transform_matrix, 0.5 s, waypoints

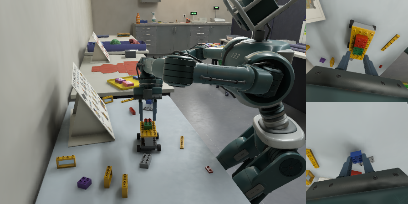R 512 -270 37, 10 33 -94, -95 30 0, 30. L 448 169 123, -6 33 -94, -98 -21 -1, 40. Base. Camera 292 1053 533, 14 -92 -36, -99 -15 0
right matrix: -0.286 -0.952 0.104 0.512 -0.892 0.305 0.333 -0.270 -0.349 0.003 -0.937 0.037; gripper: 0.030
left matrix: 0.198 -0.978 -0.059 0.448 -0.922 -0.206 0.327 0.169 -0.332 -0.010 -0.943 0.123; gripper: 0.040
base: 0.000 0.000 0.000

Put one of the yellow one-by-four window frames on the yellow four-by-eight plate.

right matrix: -0.165 -0.985 0.054 0.477 -0.923 0.174 0.343 -0.142 -0.348 0.007 -0.938 0.085; gripper: 0.000
left matrix: 0.206 -0.977 -0.065 0.458 -0.918 -0.215 0.333 0.287 -0.339 -0.009 -0.941 0.126; gripper: 0.037
